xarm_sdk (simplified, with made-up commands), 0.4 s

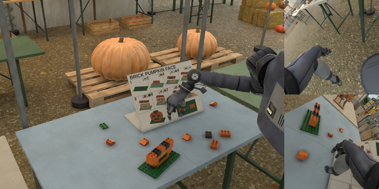R 323 -485 888, 0 0 -100, 93 37 0, 33, tips 15 14 124, 15 80 125, 6 44 74, -10 40 66, -22 39 60. L 186 249 796, -6 -2 -100, -100 -6 6, 96, tips 15 12 123, 21 -106 124, 4 -106 125, -13 -107 122, -28 -104 102. Base. Camera 638 711 1676, -10 -87 -48, -99 11 2
right.set_servo_cartesian([322.5, -484.8, 887.7, -179.8, 0.0, 111.7])
right.set_gripper_position(294)
right.move_thumb(15.2, 13.5, 123.9)
right.move_index(15.1, 79.6, 125.5)
right.move_middle(6.0, 43.8, 74.3)
right.move_ring(-9.9, 40.2, 66.2)
right.move_little(-21.7, 38.7, 59.7)
left.set_servo_cartesian([185.8, 249.1, 795.6, 176.4, -0.9, -86.3])
left.set_gripper_position(850)
left.move_thumb(15.1, 12.0, 123.1)
left.move_index(21.1, -105.7, 124.2)
left.move_middle(4.0, -106.2, 125.3)
left.move_ring(-12.5, -106.9, 121.5)
left.move_little(-28.1, -104.4, 102.2)
base.move(0.0, 0.0, 0.0)

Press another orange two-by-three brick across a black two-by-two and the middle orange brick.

right.set_servo_cartesian([220.3, -480.0, 874.8, -179.7, -0.4, 137.1])
right.set_gripper_position(299)
right.move_thumb(15.2, 13.6, 123.9)
right.move_index(14.8, 79.5, 125.9)
right.move_middle(6.0, 43.8, 74.4)
right.move_ring(-9.9, 40.2, 65.7)
right.move_little(-21.5, 38.6, 59.6)
left.set_servo_cartesian([185.8, 249.3, 795.3, 176.5, -0.9, -86.2])
